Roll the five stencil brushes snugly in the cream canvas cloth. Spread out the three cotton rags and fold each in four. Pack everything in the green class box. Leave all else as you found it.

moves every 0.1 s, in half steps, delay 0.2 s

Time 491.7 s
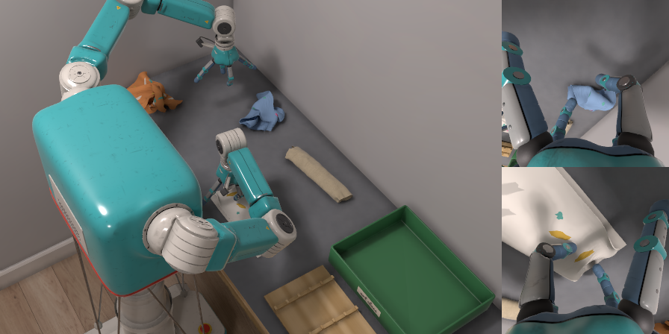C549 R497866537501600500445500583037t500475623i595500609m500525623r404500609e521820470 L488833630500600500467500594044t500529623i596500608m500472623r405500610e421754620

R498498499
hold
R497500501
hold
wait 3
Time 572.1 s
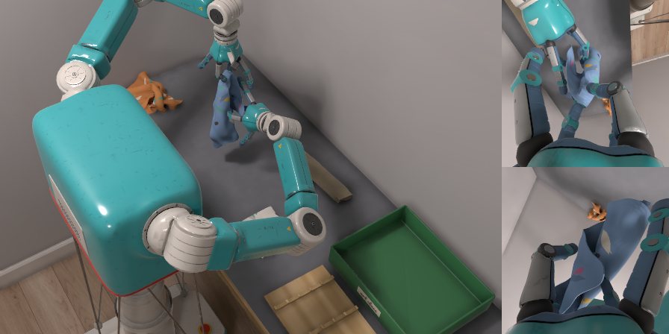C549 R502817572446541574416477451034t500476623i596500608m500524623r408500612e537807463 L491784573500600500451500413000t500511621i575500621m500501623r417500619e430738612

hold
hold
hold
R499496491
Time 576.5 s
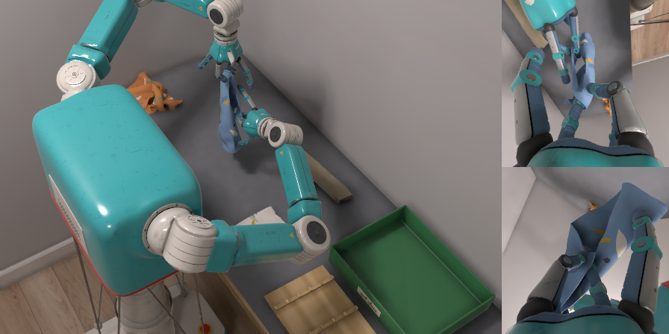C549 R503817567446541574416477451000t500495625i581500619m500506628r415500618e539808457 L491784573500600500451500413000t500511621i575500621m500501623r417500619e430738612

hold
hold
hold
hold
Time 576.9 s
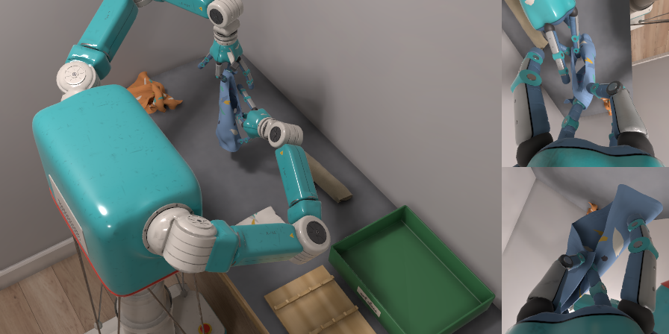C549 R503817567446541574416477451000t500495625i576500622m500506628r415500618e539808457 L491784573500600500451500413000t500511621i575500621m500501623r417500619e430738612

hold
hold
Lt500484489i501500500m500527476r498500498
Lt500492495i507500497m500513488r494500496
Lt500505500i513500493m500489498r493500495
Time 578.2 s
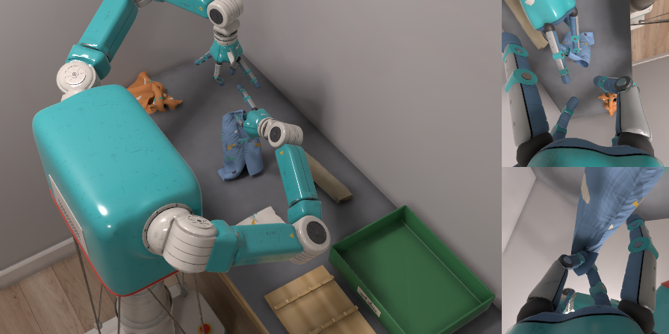C549 R503817567446541574416477451000t500495625i576500622m500506628r415500618e539808457 L491784573500600500450500413036t500525623i595500610m500475623r406500611e430737612

Li502500498
hold
hold
hold
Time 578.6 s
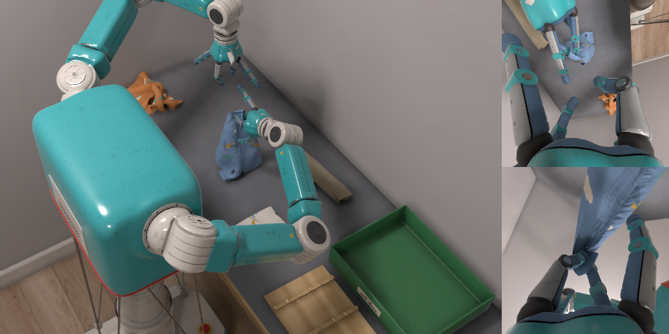C549 R503817567446541574416477451000t500495625i576500622m500506628r415500618e539808457 L491784573500600500451500413035t500524623i595500610m500475623r404500609e430737612

hold
R499494497 L494490506
R502492494 L487480513
R503488492501500498500 L481474519498496499500
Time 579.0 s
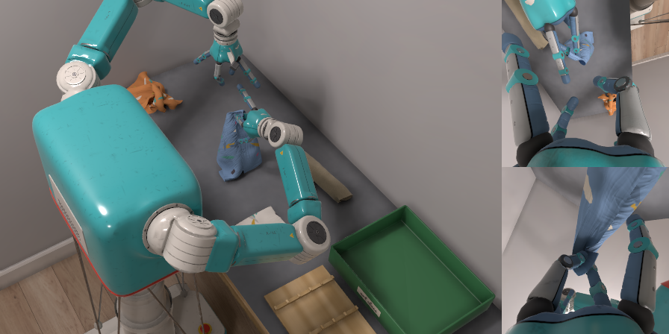C549 R503817567446541574416477451000t500495625i576500622m500506628r415500618e539808457 L491784573500600500451500413035t500524623i595500610m500475623r404500608e430737612

R503486492499500497500 L480472523498490499500
R503484492498500495500 L481478523496480499500
R500484494496498492500 L485488520494472500500
R500484494494498492500 L488496517493468502500
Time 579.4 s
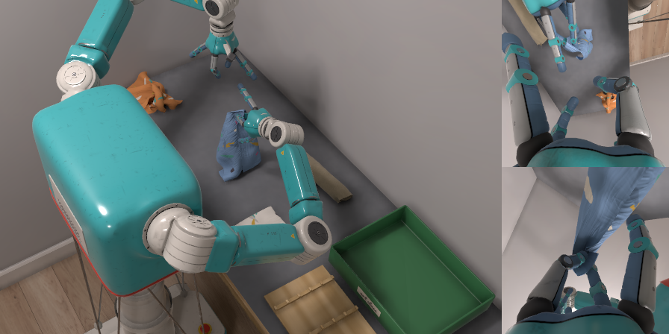C549 R503815566447542574416478451000t500495625i576500622m500506628r415500618e540806457 L488779577500600499454499411035t500524623i595500610m500475623r404500608e426736613

R501482492495498490500 L488498517493466502500
R501480490495496490500 L488498515494466500500
R501478492495496490500 L488500515494466500500
R501476492494498487500 L489502513492466499500
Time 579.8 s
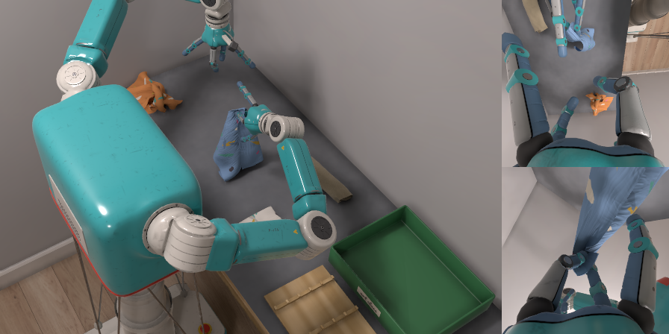C549 R504812564448547571415481451000t500495625i576500622m500505628r415500618e543802457 L485778581500600494475494403035t500524623i595500610m500475623r404500608e421737615

R503474491493498485500 L489502513491464501500
R504474489492496487500 L489500513493466502500
R502474488492496487500 L489500513494466500500e476496502
R502472488493496485500 L489502513492466499500
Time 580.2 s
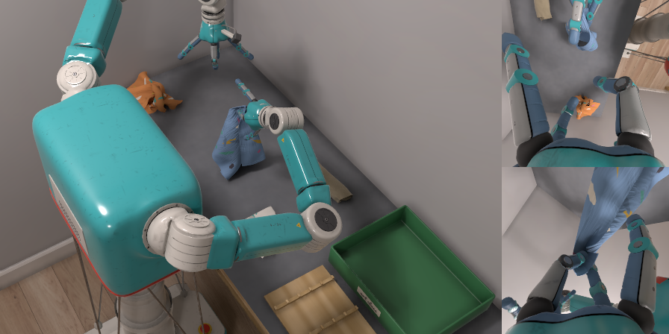C549 R505808563452555568414487450000t500495625i576500622m500505628r415500618e545795458 L483779585502599489501489401035t500524623i595500610m500475623r404500608e416738616

R502470488493496485500 L489500513492466499500
R501470490493496485500 L489502513491466501500
R503472491492496487500 L492504512491466501500
R504472489490496486500 L492504512491466501500
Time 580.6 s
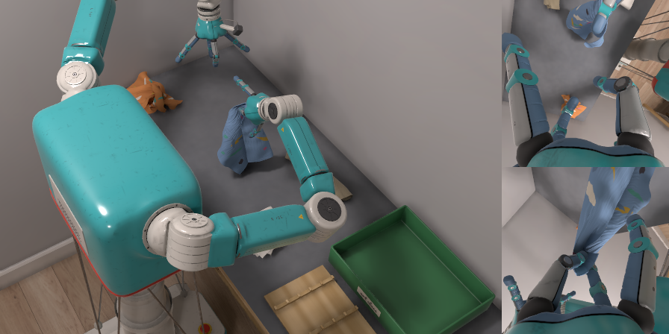C549 R506802560456564563415493448000t500495625i576500622m500505628r415500618e547786459 L481780588506599484526483405035t500524623i595500610m500475623r404500608e410738617

R502470488490496486500 L492504510490466503500
R501468490489498488500 L493504508489466502500
R501468490489498488500 L495506509489468502500
R501468490487498487500 L495508507488468504500
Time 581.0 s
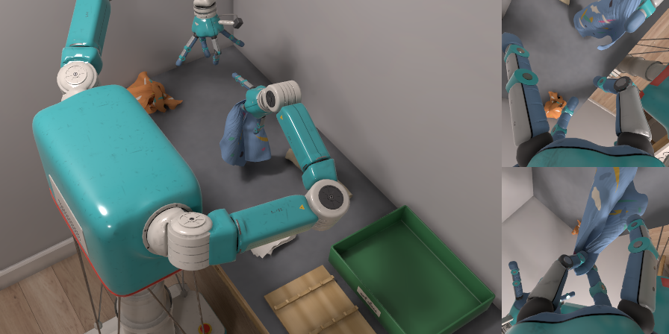C549 R507796558461572557416498446000t500495624i576500622m500505628r415500618e548778461 L480781590509597480550478416035t500524623i595500610m500475623r404500608e406739618

R501466490487498489500 L496510505488468504500
R503466491487500489500 L496510505486468504500
R501466490486500491500 L497512503484468503500
R501468490486500491500 L497512501484468505500e485502501
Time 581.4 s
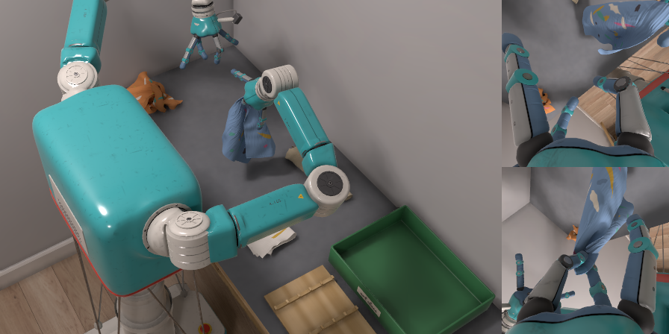C549 R508790556467580550416500445000t500495624i576500622m500505628r415500618e547769464 L479783592512596474569473433035t500524623i595500610m500475623r404500608e402740619

R501468490486498491500 L500514500484470505500
R503466491487500489500 L503514499484470505500
R501468492487500489500 L501516498482470504500
R501470492486500491500 L501516498482472504500
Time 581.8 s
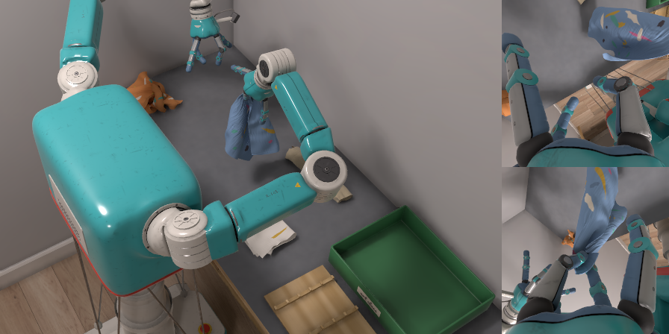C549 R509783554473587542416500445000t500495624i576500622m500505628r415500618e545760467 L479786592516592466583469455035t500524623i595500610m500475623r404500608e399741619

R501470492486500491500 L501518496481472506500
R503472492488500492500 L503518497481472506500
R501474492490500492500 L503518497482470504500
R500478494491500495500 L501518496482470504500
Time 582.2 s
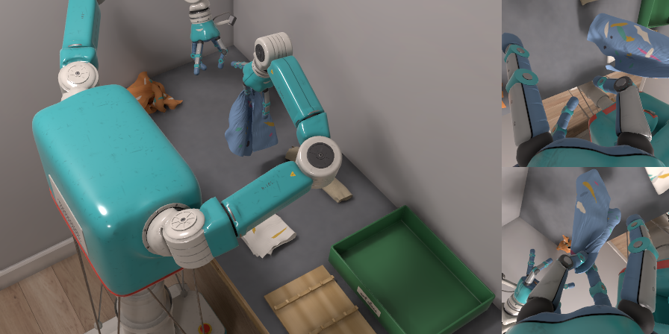C549 R510776552480593532416500446000t500495624i576500622m500505628r415500618e541750471 L480791591521587456593468481035t500524623i595500610m500475623r404500608e396744620

R500478494491500495500 L502516494482472504500
R500480494493498495500 L501516496482474504500
R499482496493498495500 L501514498484476505500
R499486496495500496500 L501512496486478504500
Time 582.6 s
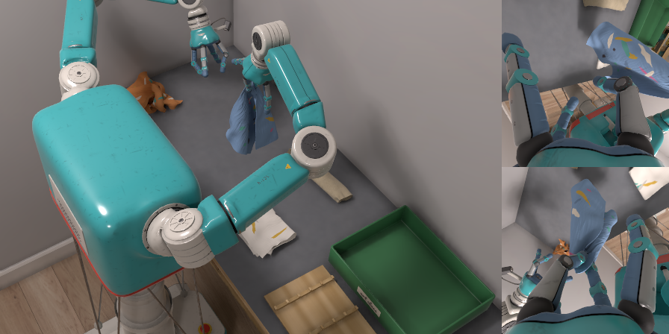C549 R511772550483595526416500446000t500495624i576500622m500505628r415500618e539747472 L481795591528582451595470503035t500524623i595500610m500476623r404500608e394746621

R501488496495500496500 L501510496489482502500
R501490496497500497500 L501506496491488501500
R499492497 L501502498495492502500
L498500499497496501500
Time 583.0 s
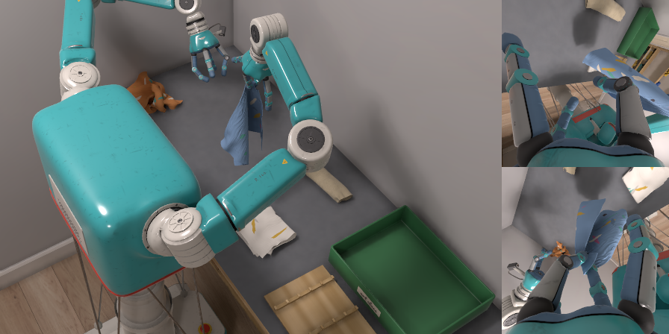C549 R511770550485596522416500445000t500495624i576500622m500505628r415500618e537744474 L482798590534578447594474522035t500524623i595500610m500476623r404500608e392748621

hold
hold
R498496499498500499500
hold
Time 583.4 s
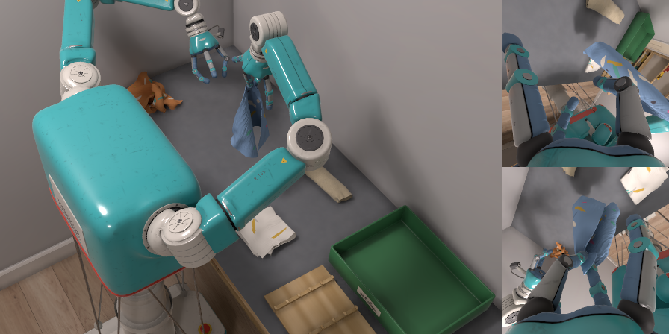C549 R511769549486597521416500445000t500495624i576500622m500505628r415500618e537743474 L482799590535576446593476526035t500524623i595500610m500476623r404500608e391748621

R498498499
hold
hold
hold
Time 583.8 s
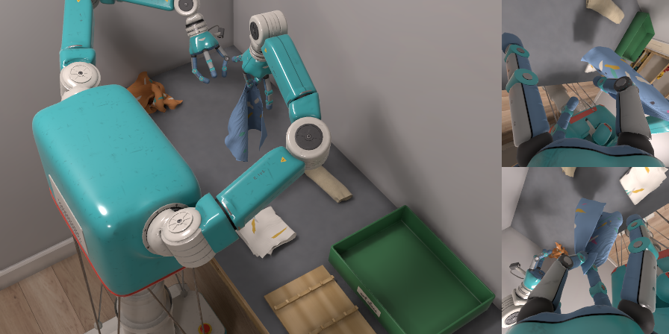C549 R511769549486597520416500445000t500495624i576500622m500505628r415500618e537743474 L482799590535576446593476526035t500524623i595500610m500476623r404500608e391748621

hold
hold
hold
hold
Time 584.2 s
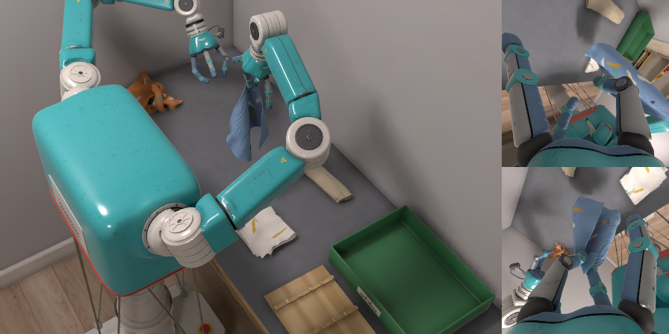C549 R511769549486597520416500445000t500495624i576500622m500505628r415500618e537743474 L482799590535576446593475526035t500524623i595500610m500476623r404500608e391748621

hold
hold
hold
hold
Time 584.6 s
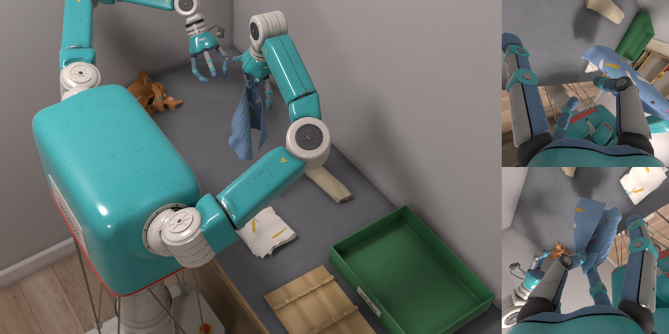C549 R511769549486597520416500445000t500495624i576500622m500505628r415500618e537743474 L482799590535577446593475526035t500524623i595500610m500476623r404500608e392748621

hold
hold
hold
hold
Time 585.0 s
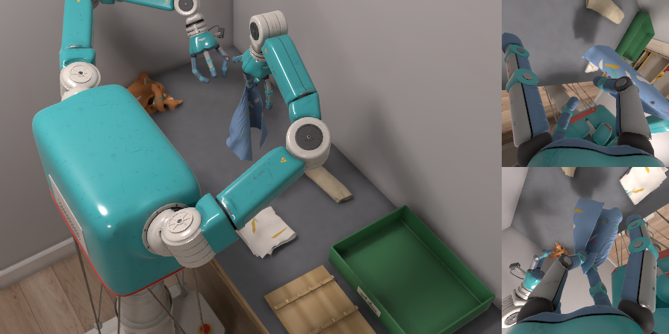C549 R511769549486597520416500445000t500495624i576500622m500505628r415500618e537743474 L482799590535577446593475526035t500524623i595500610m500476623r404500608e392748621

hold
hold
hold
hold
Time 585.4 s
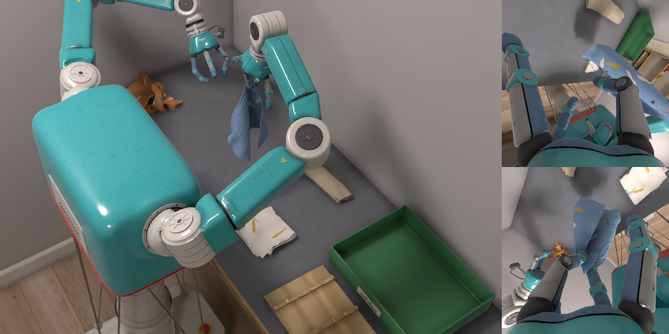C549 R511769549486597520416500445000t500495624i576500622m500505628r415500618e537743474 L482799590535577446593476526035t500524623i595500610m500476623r404500608e392748621

hold
hold
hold
hold
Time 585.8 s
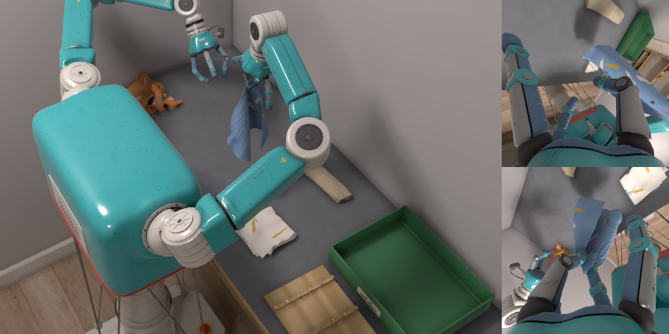C549 R511769549486597520416500445000t500495624i576500622m500505628r415500618e537743474 L482799590535577446593476526035t500524623i595500610m500476623r404500608e392748621

hold
hold
hold
hold
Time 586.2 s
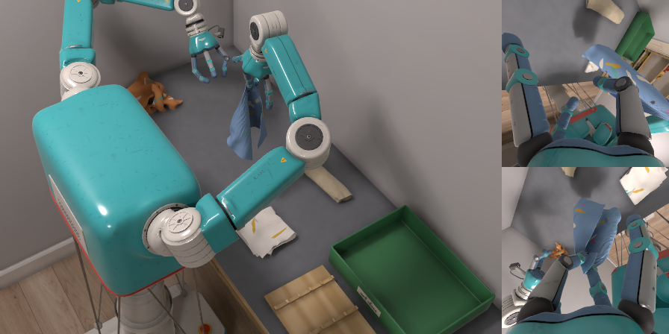C549 R511769549486597520416500445000t500495624i576500622m500505628r415500618e537743474 L482799590535577446593476526035t500524623i595500610m500476623r404500608e392748621

hold
hold
hold
hold
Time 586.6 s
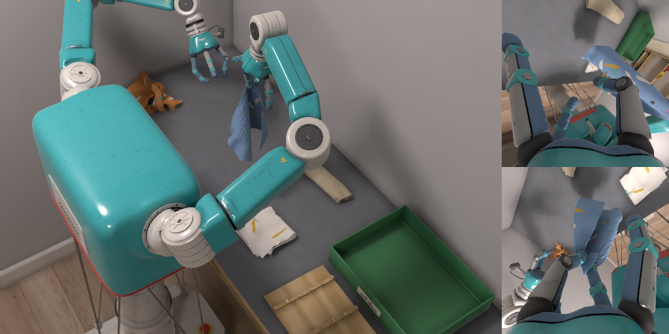C549 R511769549486597520416500445000t500495624i576500622m500505628r415500618e537743474 L482799590535577446593476526035t500524623i595500610m500476623r404500608e392748621

hold
hold
hold
hold
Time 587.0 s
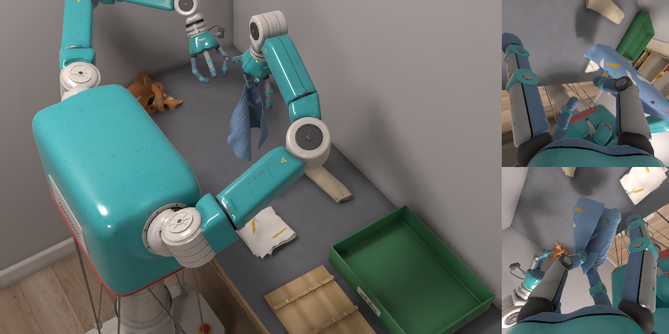C549 R511769549486597520416500445000t500495624i576500622m500505628r415500618e537743474 L482799590535577446593476526035t500524623i595500610m500476623r404500608e392748621

hold
hold
hold
hold
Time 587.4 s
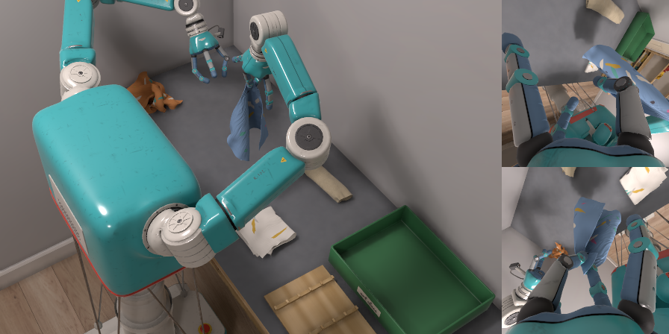C549 R511769549486597520416500445000t500495624i576500622m500505628r415500618e537743474 L482799590535577446593476526035t500524623i595500610m500476623r404500608e392748621

hold
hold
hold
R499496497503496499500
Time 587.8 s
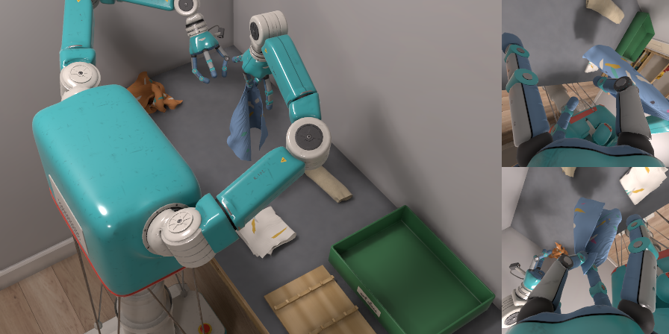C549 R511769549486597520416500445000t500495624i576500622m500505628r415500618e537743474 L482799590535577446593475526035t500524623i595500610m500476623r404500608e392748621

R499496497503492497500 L501498498498500499500
R499498496503486497500 L501500498498498499500
R499498496505480498500 L501500498498498499500
R502498494508476496500 L499500497497498501500
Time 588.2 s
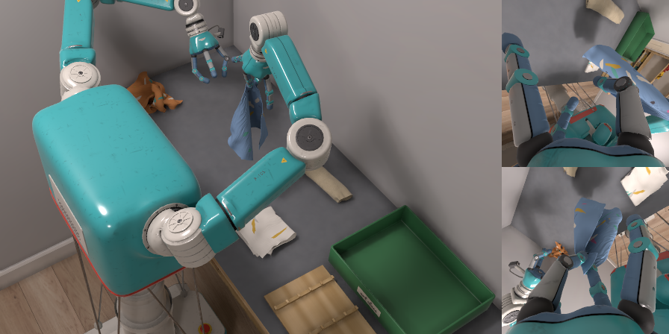C549 R511769549487597521418501443000t500495624i576500622m500505628r415500618e537743474 L482799590535576446593476526035t500524623i595500610m500476623r404500608e392748621

R502496494508472494500 L501500496497498501500
R503496492509468493500 L501502496496498501500
R503498492509466493500 L501502496
R503498492509466493500 L501502496496498499500
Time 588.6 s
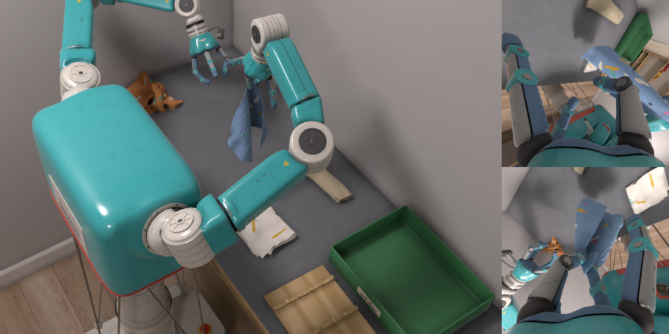C549 R512769548486596523429506430000t500495624i576500622m500505628r415500618e538744473 L483799590536575445593476528035t500524623i595500610m500476623r404500608e392749621

R502496494509466493500 L501504496496496499500
R502496494509466493500 L501504496496496501500
R503498492509468493500 L501504496496498501500
R503498492509468493500 L504504495494498500500
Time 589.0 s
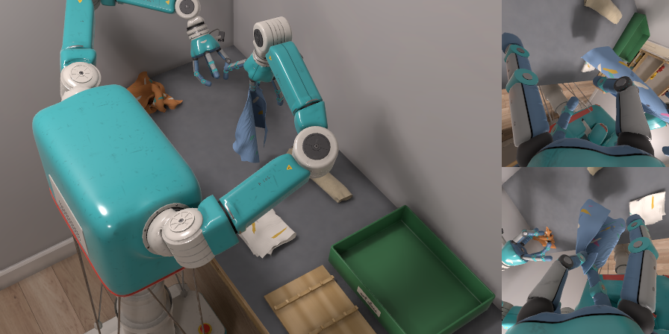C549 R513769547485595526450515415000t500496624i576500622m500506628r415500618e540746471 L483800589537574443592477531035t500524623i595500610m500476623r404500608e392750621

R503496492509466493500 L504504495494496500500
R500496494509466493500 L503504497494496500500
R502498494511468493500 L502506494494496500500
R503498492511468491500 L504506495494496500500
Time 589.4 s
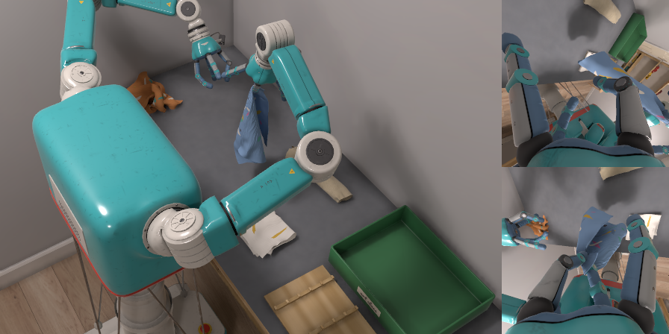C549 R513769546484595528473523406000t500496624i576500622m500506628r415500618e542748469 L484802588538571441592479534035t500524623i595500610m500476623r404500608e393751622

R503496492510466491500 L505506493493496502500
R502496494510466491500 L504506495491496501500
R502498494511468491500 L504508495492496499500e504504501
R503498492511468491500 L506508494492494499500e508502501
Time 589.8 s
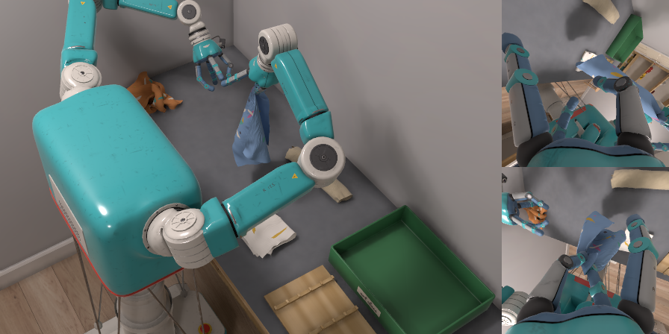C549 R514769545482593531499531405000t500496624i576500622m500506628r415500618e543750467 L485804587540568439591481537035t500524623i595500610m500476623r404500608e393752622

R503496492511468491500 L507508492491494501500
R502496494511468491500 L505510491491496501500
R502498494511468491500 L505510493491496501500
R503498492512468489500 L505510493491496501500
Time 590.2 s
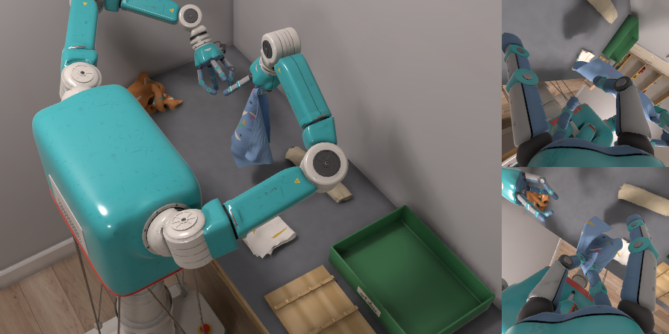C549 R515769544480592534524538411000t500496624i576500622m500506628r415500618e545752465 L487806586542564436589484542035t500524623i595500610m500476623r404500608e395753622

R503496492512468489500 L507510492491496501500
R500496494512468489500 L507510492492494499500
R500498494512468489500 L505510493492494499500
R502498494512468489500 L505510491491496501500
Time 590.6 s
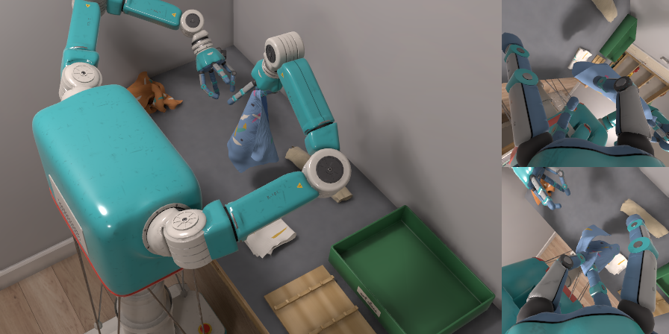C549 R516769543479591537547542423000t500496624i576500622m500506628r415500618e546754463 L488808584543560433588488546035t500524623i595500610m500476623r404500608e396756623

R503496492512470489500 L507510492491496501500
R503496492512470489500 L507510492492498499500
R502498494512468489500 L505510491492498499500
R502498494512468489500 L505510493492496499500
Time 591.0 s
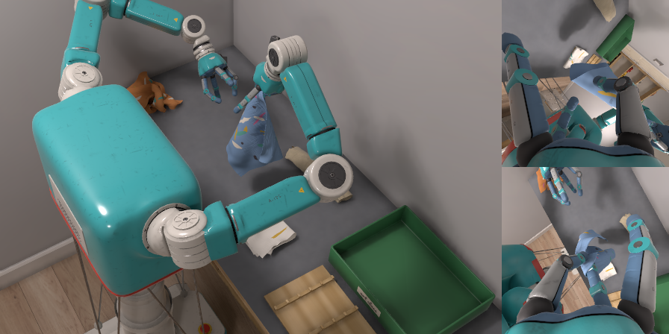C549 R516769542477589539567544440000t500496624i576500622m500506628r415500618e548757461 L490811583545556431586491550035t500524623i595500610m500476623r404500608e397759623

R503498492513470487500 L506510494492496499500
R501496492513470487500 L506510494492498499500
R502496494513468487500 L505508491494498500500
R502498494513468487500 L505508493494498500500
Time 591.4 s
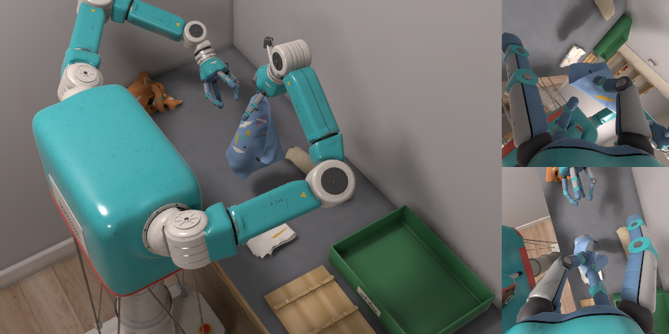C549 R517769541475587541582542462000t500496624i576500622m500505628r415500618e549759460 L492814581547551428585494552035t500524623i595500610m500476623r404500608e398762624

R502498494513470487500 L505508493494498500500
R501496492513470486500 L505506493494498498500
R503498492513470486500 L502506494494500498500
R502498494513470486500 L502506494494500498500
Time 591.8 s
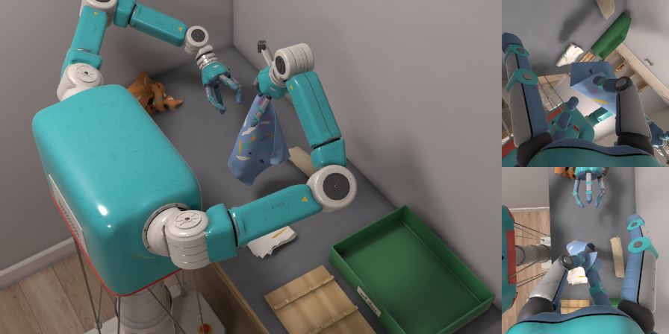C549 R518769540473586543592536486000t500496624i576500622m500505628r415500618e549761458 L493816580548548426585497553035t500524623i595500610m500476623r404500608e400765624

R502496494513470487500 L504504495496498499500
R502496494513470487500 L504504495496498501500
R503498492513470486500 L502504494
R502498494513472486500 L501504496496500499500
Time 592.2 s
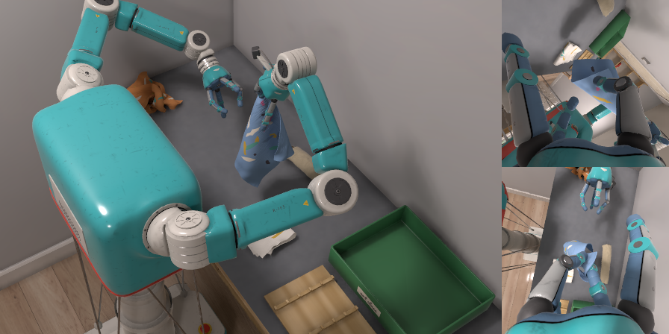C549 R518769538472585545596526511000t500496624i576500622m500505628r415500618e550763457 L494818579549544425584498554035t500524623i595500610m500476623r404500608e401768624

R502496494512474489500e501516498 L501502496
R499496496510478491500 L501502496498498499500
R499498496507484492500 L501502496498498499500
R499498496505488493500
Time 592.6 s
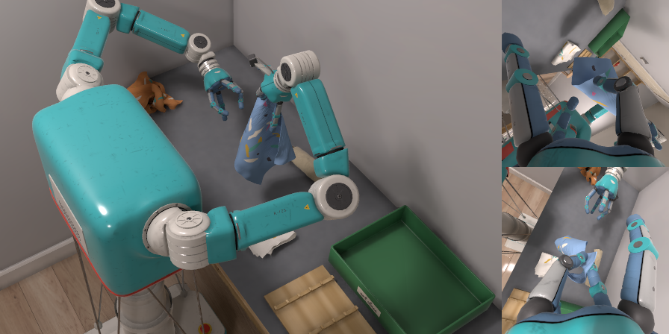C549 R519769537469583547593514535000t500496624i576500622m500505628r415500618e551766456 L495819578550542424584499554035t500524623i595500610m500476623r404500608e402770624

R499498497504490495500 L501498498498500499500
hold
L498498499
hold
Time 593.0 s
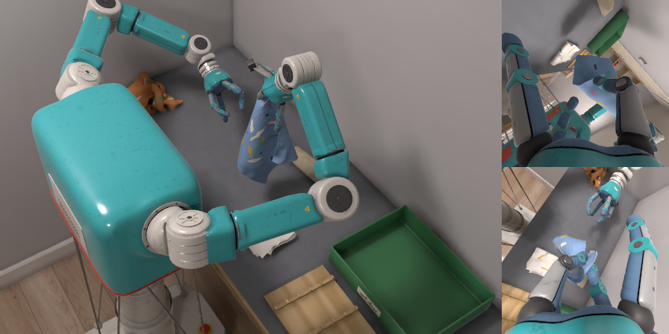C549 R519769537469583547590509543000t500496624i576500622m500505627r415500618e551766455 L496820578550541424584500555035t500524623i595500610m500476623r404500608e402770624

hold
hold
hold
hold
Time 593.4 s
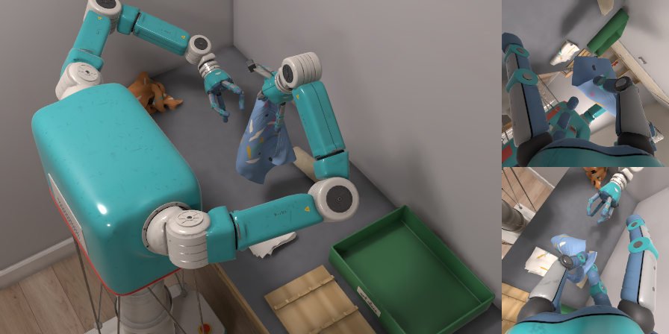C549 R519769537469583547590509543000t500496624i576500622m500505627r415500618e551767455 L495820578550541424584500555035t500524623i595500610m500476623r404500608e402771624

hold
hold
hold
hold
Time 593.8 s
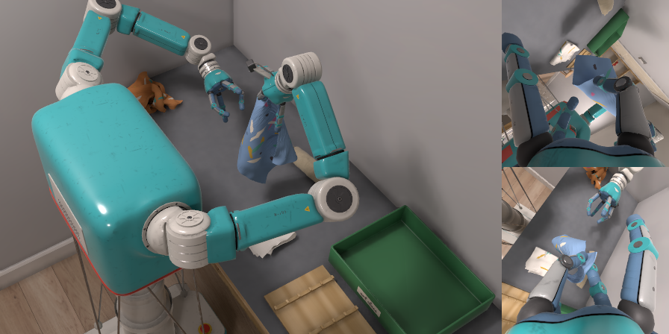C549 R519769537469583547590509543000t500496624i576500622m500505627r415500618e551767456 L495820578550541424584500555035t500524623i595500610m500476623r404500608e402771624

hold
hold
hold
hold
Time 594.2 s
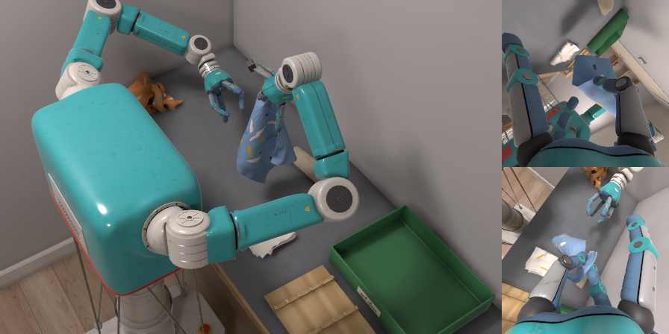C549 R519769537469583547590509543000t500496624i576500622m500505627r415500618e551767456 L495820578550541424584500555035t500524623i595500610m500476623r404500608e402771624

hold
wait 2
R501496498500496500500 L499498497
R500496500500494500500 L499498496
R502496501502490501500 L500498494
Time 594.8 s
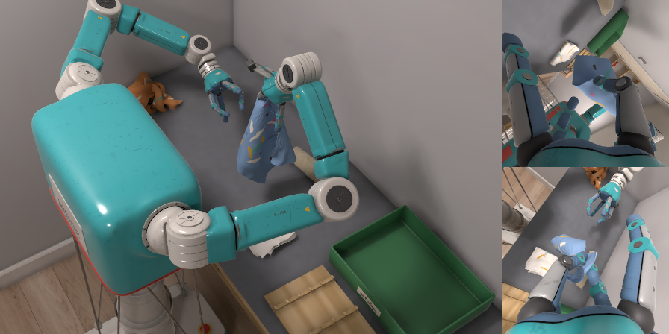C549 R519769537469583547590509543000t500496624i576500622m500505627r415500618e551767456 L495820578550541424584500555035t500524623i595500610m500476623r404500608e402771624

R502498501502488501500 L500498494
R502498501500484500500 L500498494498500499500
R503498503501480498500 L498498493
R503496503501478498500 L498500493
